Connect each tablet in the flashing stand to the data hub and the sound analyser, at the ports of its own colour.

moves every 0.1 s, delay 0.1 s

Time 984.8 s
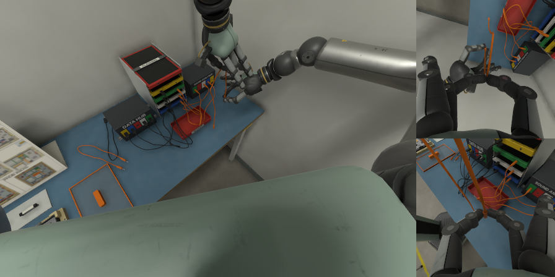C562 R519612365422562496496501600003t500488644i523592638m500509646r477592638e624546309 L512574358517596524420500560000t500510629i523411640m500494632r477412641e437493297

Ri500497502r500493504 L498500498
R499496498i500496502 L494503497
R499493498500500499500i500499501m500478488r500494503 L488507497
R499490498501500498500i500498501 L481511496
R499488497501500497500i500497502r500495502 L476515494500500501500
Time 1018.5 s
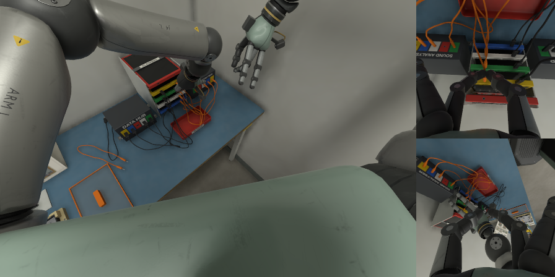C562 R524580369453588491518500402009t500486645i523602629m500513646r477603629e607509315 L472617382462582544423499436000t500509645i523397629m500494647r477398629e448522312

L494501503t500484492i500506505m500526486r500505504
L492500503t500483491i500506505m500526485r500506505
L490500504i500506505r500506505
L489499505i500506505r500506505
L489498506t500484492i500507505r500507505
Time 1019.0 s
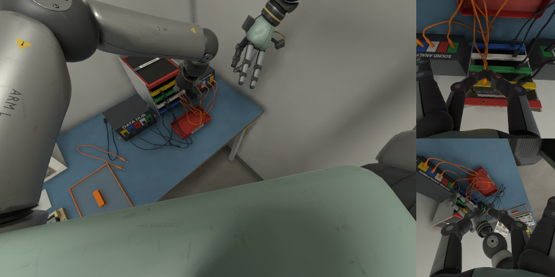C562 R524579369453588492518500402009t500486645i523602629m500513646r477603629e606509315 L470618384463582543423499436000t500508645i523405635m500497646r477404635e446523312

L487497508i500506504r500507504
L484497510r500507504
L484497510i500504502r500507504
L485498509i500504502r500507504
L487500507i500504502r500507504
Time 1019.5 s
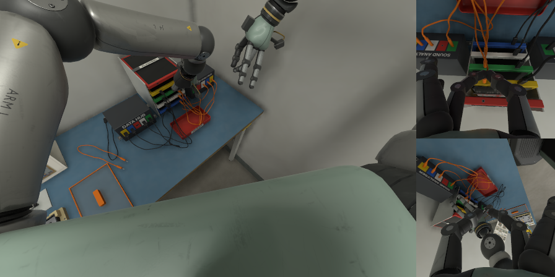C562 R524579369453588492518500402009t500486645i523602629m500513646r477603629e606509316 L468617385464583543423499437000t500508645i523413641m500497646r477414641e444524313

L488501507i500505503r500507503
L493500503i500505503
L498499499i500504502
L499499499
hold
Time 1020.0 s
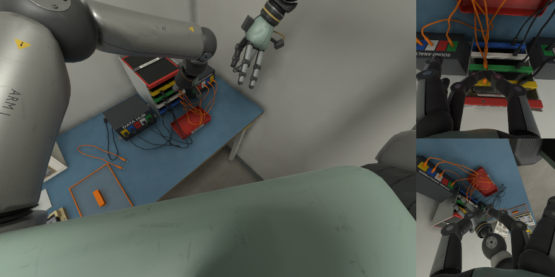C562 R524580369454588491518500402009t500486645i523602629m500513646r477603629e606509315 L469618384463582543423499436000t500508645i523419644m500497646r477423645e446524312

Li500501500
Li500502500
Li500501500
L497499500t500489494i500494497m500517490r500493497
L498499499t500499498i500486492m500503497r500487493
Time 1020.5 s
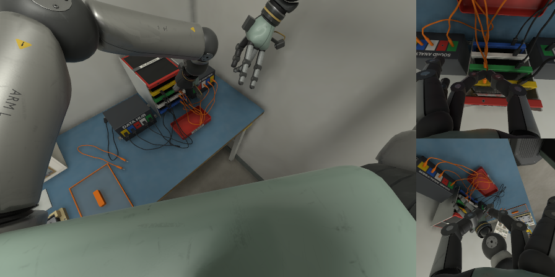C562 R524579369453588492518500402009t500486645i523602629m500513646r477603629e607509315 L470617384463582543423499436000t500508645i523422645m500497646r477423645e446524312

L499497498t500505500i500480487m500492500r500481489
L500495497t500506501i500486491m500491501
L501489497i500490493m500490502r500489492
L503483496i500494495m500495501r500492493
L505475494501499500500t500501500i500495496r500494495e506486496
